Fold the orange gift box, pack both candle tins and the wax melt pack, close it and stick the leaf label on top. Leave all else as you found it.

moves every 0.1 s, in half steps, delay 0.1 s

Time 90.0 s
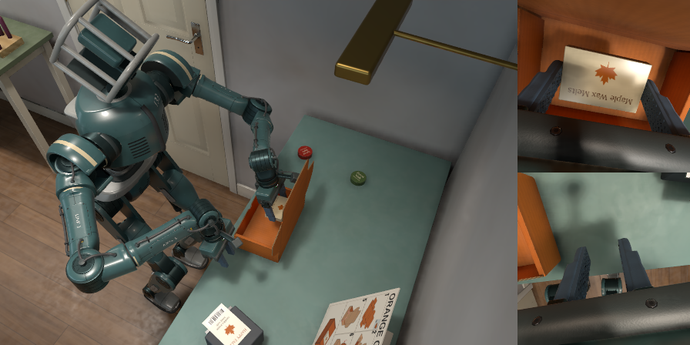C552 R470787395519598492461500408033e395734361 L509791442523597491461500408084e492759518

L502500501499500502497
L502500501499500502497
L500504500500500500497
L507528497500500500497
L513554494500500500497e495514504
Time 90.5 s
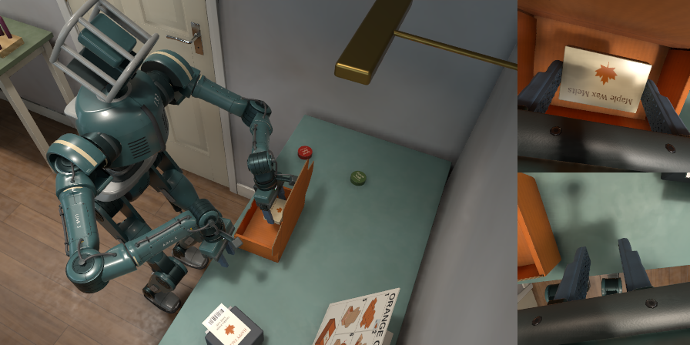C552 R470787395519598492461500408033e395734361 L511795441522597491461500408084e491760518

L512566493
L507566497
L504558498
L507546497
L505538496
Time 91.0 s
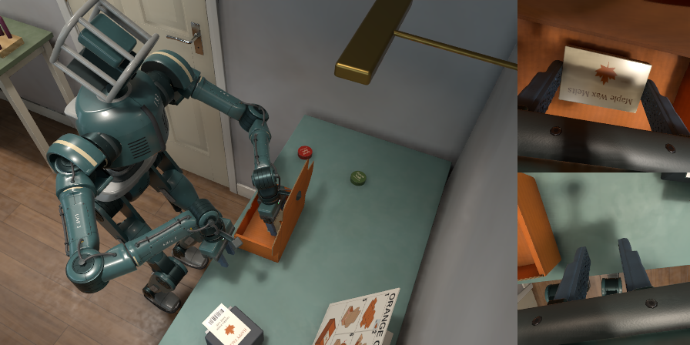C552 R470787395519598492461500408033e395734361 L513810440522597491461500408084e489765518

L501532498
L500518500
L500504500500500500512
hold
hold
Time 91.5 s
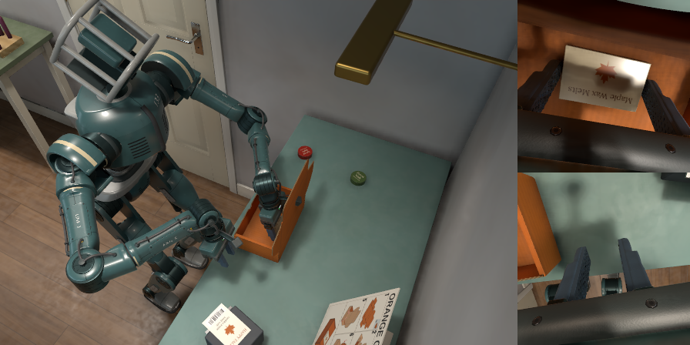C552 R470787395519598492461500408033e395734361 L513814440522597491461500408096e488767518

hold
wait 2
L500470500
L499440502
L496414502
L495406508e519460503
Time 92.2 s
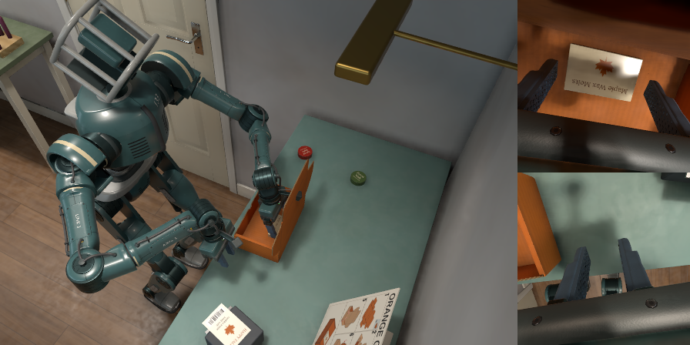C552 R470787395519598492461500408033e395734361 L512800440522597490461500408096e490763518

L499422531
L507450559500500500500
L514476585
L517492599500500500496
L519500605
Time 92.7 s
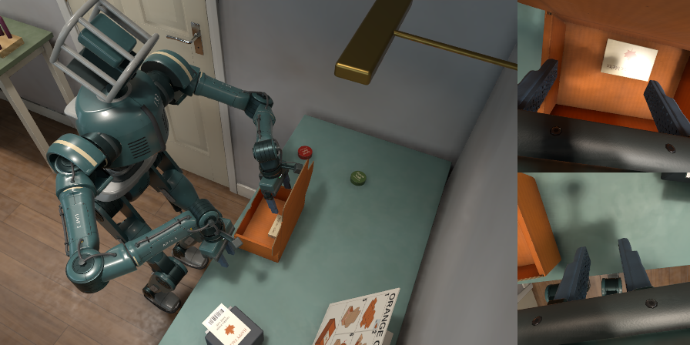C552 R470787395519598492461500408033e395734361 L515790461523597490461500408092e494759533

L519502607
L519500607e489490602
L519500605502500501497e484482599
L520500603502500501497
L523500601502500501496
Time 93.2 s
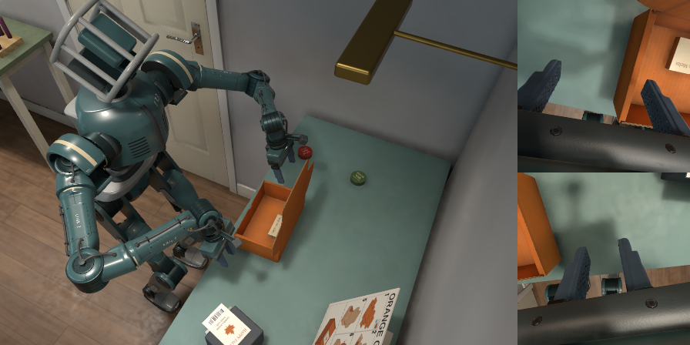C552 R470787395519598492461500408033e395734361 L520790487523597490461500408089e490757561

L535498582500500500500
L554498556
L578498524
L594498498499500497500
L603498483
